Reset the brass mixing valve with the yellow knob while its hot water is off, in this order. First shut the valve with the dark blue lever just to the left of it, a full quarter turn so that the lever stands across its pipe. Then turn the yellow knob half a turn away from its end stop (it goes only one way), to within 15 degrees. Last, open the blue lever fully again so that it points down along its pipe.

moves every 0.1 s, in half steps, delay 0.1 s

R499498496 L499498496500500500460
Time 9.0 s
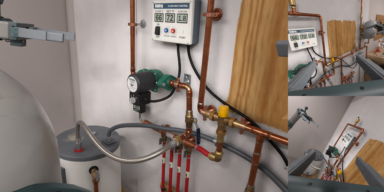C518 R566507362457512589581463545128e599544230 L442519451599513503504492400128e363590422

L514498502502506512460
L538496512507516531460
L570502519510522547475
L597512522509522555500
L615526523509520553500
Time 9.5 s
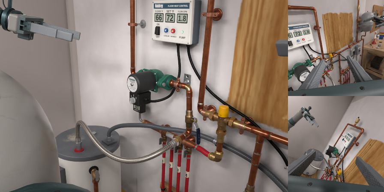C518 R566507362457513589581463545128e599544230 L449519453596528495496496400070e359579426

L627540521505516542500
L635554520499512529500
L639566519491510508500
R497498496 L635574522484504489500
L620578525478496465500
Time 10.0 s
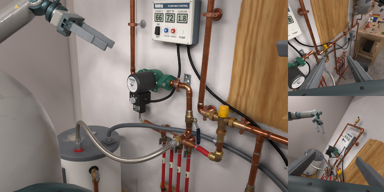C518 R566507362457513589582463545128e599544230 L474528457586549484485493401070e352541433

L604578527473488448500
L590584528477474435500e498590498
L580590527484460428500
L576602520494444430500
L575608510508434438500
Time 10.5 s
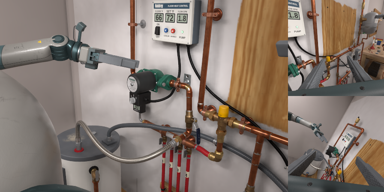C518 R566507362457513589581463545128e599544230 L495544463599514490492484402070e352540432

L583610496518430448500
L589608487524430460500e591710477
L596604480523432468500
L599600475520434476500
L603598475513438484500
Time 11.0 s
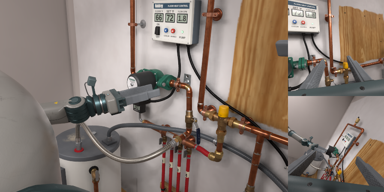C518 R566507362457513589581463545128e599544231 L511566464592481534533492406070e362581428

L607596472505438491500
L608596470497440494500
L612600467490438500500
L609602463487436504500
L602600465486436513500
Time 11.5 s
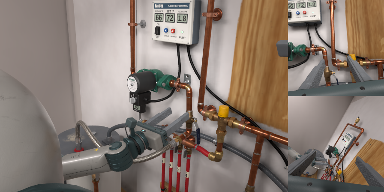C518 R566507362457513589581463545128e599544230 L532586459569476568568491427070e397617414

L588594467489438518500
L563576479495444519500
L538560487501456518500
L517536495504472513500
hold
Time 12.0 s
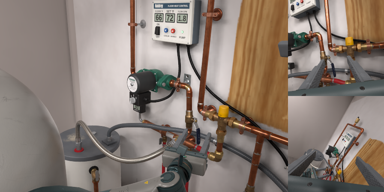C518 R567507362457512589582463545128e599544230 L547602455541484590591498458070e434631393

hold
hold
hold
L498498500
hold
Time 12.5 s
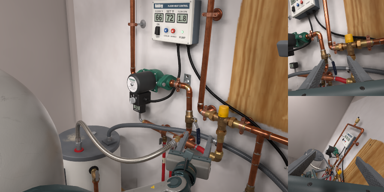C518 R567507362457512589581463545128e599544230 L547604455538484591592500461070e438632390

hold
L494496501
hold
L494496501
hold
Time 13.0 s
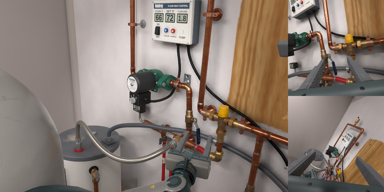C518 R567507362457512589582463545128e599544230 L547603455538484591592500461070e438632390

L496498501
hold
hold
L499518520500500500460
L505538542500500500460
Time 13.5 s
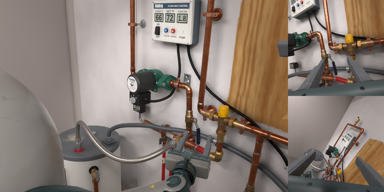C518 R567507362457512589582463545128e599544230 L547603455538484591592500461070e438632390

L509558563500498500467
L510566573
L511566575
L513560575
L514548571
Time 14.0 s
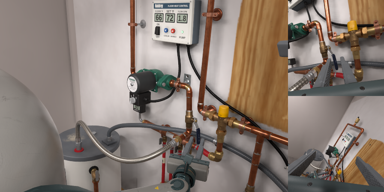C518 R567507362457512589582463545128e599544230 L549615467537484591593500462029e439630394

L513536567
L514518560
L515506554
L516496546
L513496538
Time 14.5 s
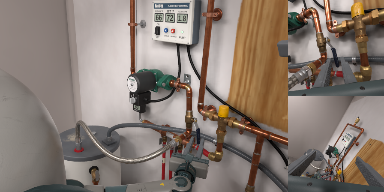C518 R567507362457512589582463545128e599544230 L553620479537484591593500462029e444626398

L509494527
L505496519500502500480
hold
L499496506
L499496504500500500500
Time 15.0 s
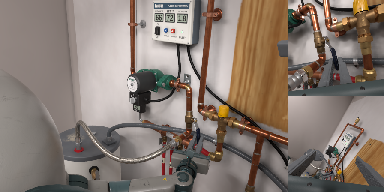C518 R567507362457512589582463545128e599544230 L555620484538484591592500461015e447624401

L496496503499498504500
L489498498489498516494
L480498491479500532500
L471498483469502546500e462502514
L464494478464504553500
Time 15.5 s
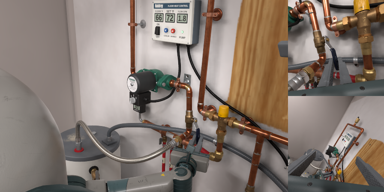C518 R567507362457512589582463545128e599544230 L554620483539494592592503461015e445624400

L462492478463506555500
L462488478463506555500
L464484478463506557500
R496498501 L464480480463506557500
L464476480463506559500
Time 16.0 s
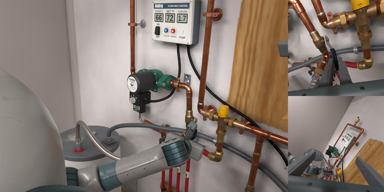C518 R567507362457512589582463545128e599544230 L548619478538533586586521454015e440622407

L466474481463506559500
L469470483463508559500
L469468485461508557500e564408566
L471464487461508557500e562388579
L474462488461508557500e559370585
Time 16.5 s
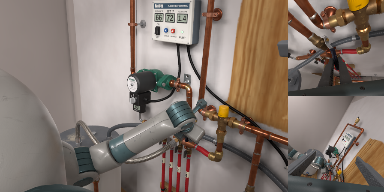C518 R567507362457512589582463545128e599544230 L542615474523567570574536442015e450610416

L476460492461508557500e562360579
R496498501 L479458493461508557500e562354569
R496498501 L483456497463510555500e558340565
L486456498464510551500e552332558
L488460502471510543500e546344545
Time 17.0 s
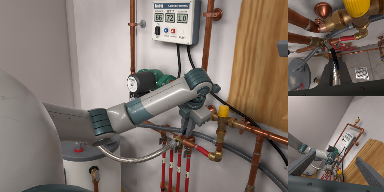C518 R567507362457512589582463544128e599544230 L539609472496588547557541429016e462585431

L490464504479508532500e537376528
L495478505494506513500e508422523
L497492505508504497500e482460523
hold
L497496505511504492500
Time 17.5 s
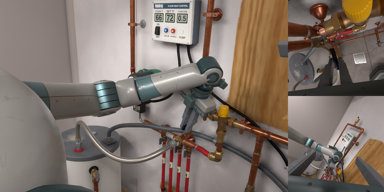C518 R567507362457512589582463544128e599544230 L538605471484592537551540424016e466563438

hold
hold
L497496505
R496498501
R496498501 L497496505504506501530
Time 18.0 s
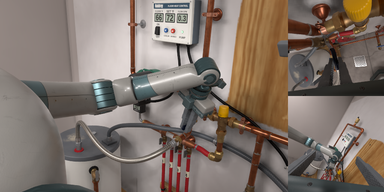C518 R567507362457512589582463544128e599544230 L538605471487591539552540425015e463563439

L499498504
L499498504508504499500e495490505
L499500504508504497500
L498496502510504496500e488482510
L501478494e493472509
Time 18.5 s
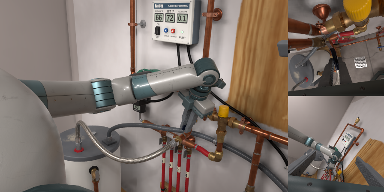C518 R567507362457512589581463545128e599544230 L538605471488591541553541425026e463562440

L503456481504506497500e498452512
L516432473502510486500e487436520
L530422471499516472500e468426530
L543426477497522458500e445440534
L548438486496528450500e432470532
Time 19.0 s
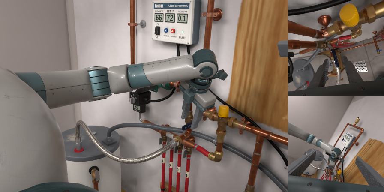C518 R567507362457512589582463545128e599544230 L541596468499590544552538423045e459553443

L552450493495530444500e423500527
L552456497496532442500e417520524
L552456497496532440500
L552456497498532440500
L554452495498532438500
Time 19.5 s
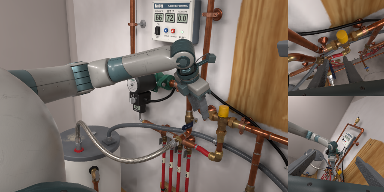C518 R567507362457512589581463545128e599544230 L552586467539584538545518413045e445551449

L554454495496534440500
L559462498497536444500
L561472502498536450500
L562492506498534462500
L559508510498530474500
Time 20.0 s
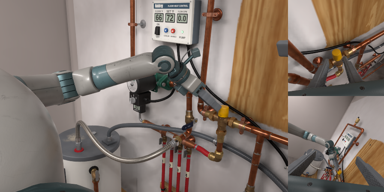C518 R566507362457513589581463545128e599544230 L563579466574563523528503404045e432559450

L548518510500524486500
L539518504501520494500e522490498
L527518504500514498500e514444510
L515510504e508434513
L503504508
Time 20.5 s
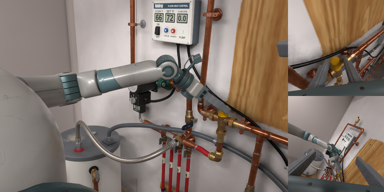C518 R567507362457513589582463545128e599544230 L573583468581557511513500401045e434560450

hold
L496500503
hold
hold
hold
